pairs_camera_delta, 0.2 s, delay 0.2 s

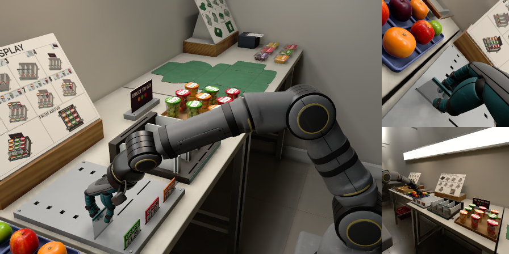R -196 199 826, -2 90 44, -91 -20 36, 10, tips 13 28 104, 18 51 105, 3 49 105. Base. Camera 1401, 2 -89 -45

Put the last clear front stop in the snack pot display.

position x=+0 y=+7 z=+4 rotation rx=-0.1 ry=+0.0 rz=+0.1 grip=-10 thumb thumb_x=+0 thumb_y=+4 thumb_z=+1 index index_x=+0 index_y=-8 index_z=+0 middle middle_x=+0 middle_y=-7 middle_z=+0 | base forward=+0 left=+0 turn_left=+0.0
